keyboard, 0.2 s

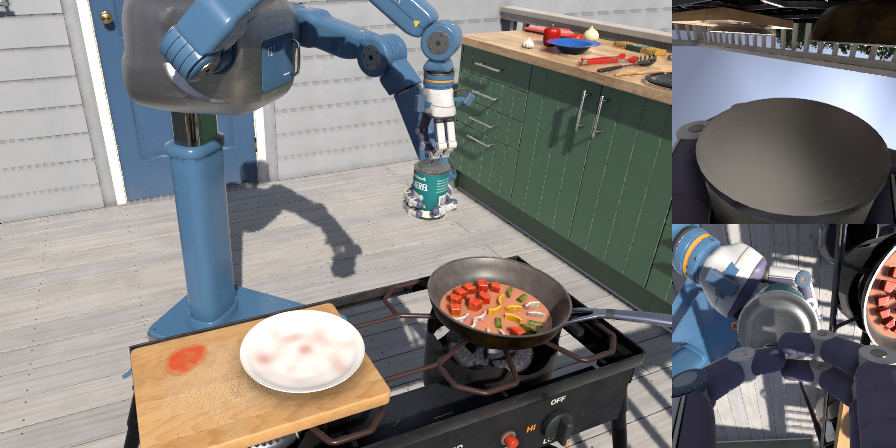R 201 414 1095, 0 100 0, 37 0 -93, 0, tips 0 -8 128, 12 4 130, -12 5 130. L 187 520 1060, -29 -2 -96, 96 0 -29, 18, tips 0 24 142, 12 -10 143, -12 -10 143. Camera 1394, 0 46 89, 100 0 0

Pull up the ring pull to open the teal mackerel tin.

R> r1 s1 e3 thumb 0 14 -9 index 0 -11 -7 middle 0 -11 -8 L> x15
